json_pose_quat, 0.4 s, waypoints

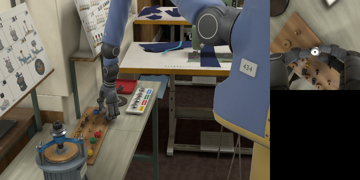R 203 -811 19, 9 -15 -99, 6 99 -14, 18, tips 0 -22 159, 15 19 160, -15 18 160. Base. Camera 1063 538 936, -55 -71 -44, -78 63 -4
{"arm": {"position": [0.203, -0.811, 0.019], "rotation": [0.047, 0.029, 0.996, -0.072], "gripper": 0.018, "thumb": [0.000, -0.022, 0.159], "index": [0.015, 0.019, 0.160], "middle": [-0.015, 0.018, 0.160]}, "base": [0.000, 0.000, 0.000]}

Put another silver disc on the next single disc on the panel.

{"arm": {"position": [0.203, -0.811, 0.026], "gripper": 0.003, "thumb": [0.000, -0.020, 0.157], "index": [0.015, 0.016, 0.159], "middle": [-0.015, 0.016, 0.160]}}
